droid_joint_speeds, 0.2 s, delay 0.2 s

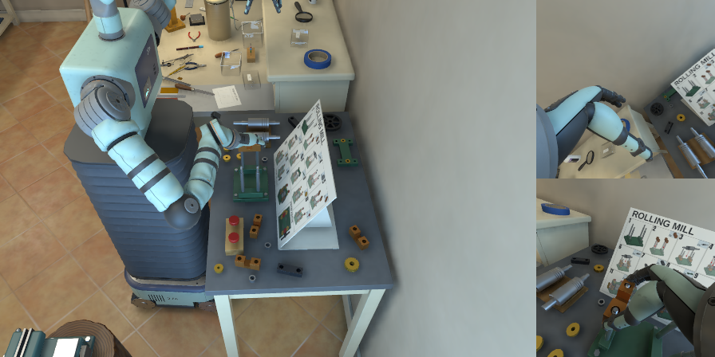R joints 41 39 -70 124 32 -74 120, 357 11 156, -4 52 -85, 100 9 1, 71, tips 13 -1 105, 17 83 106, 3 83 106. L joints 109 86 -68 127 126 -110 111, 395 231 515, 0 0 -100, -98 -18 0, 81, tips 13 10 103, 18 -89 104, 3 -90 105. Torso joints 340. Base. Camera 469 -977 1113, -3 66 -75, 100 5 0

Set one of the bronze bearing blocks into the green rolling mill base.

[-0.13, -0.06, -0.18, -0.33, -0.42, 0.40, -0.05, 0.31, 0.000, 0.000, 0.000, 0.000, 0.000, 0.000, 0.000, 0.000, 0.000, 0.02, 0.00, 0.00, -0.01, 0.02, -0.01, 0.00, 0.00, 0.000, 0.000, 0.000, 0.000, 0.000, 0.000, 0.000, 0.000, 0.000, -0.006, 0.000, 0.000, 0.00]
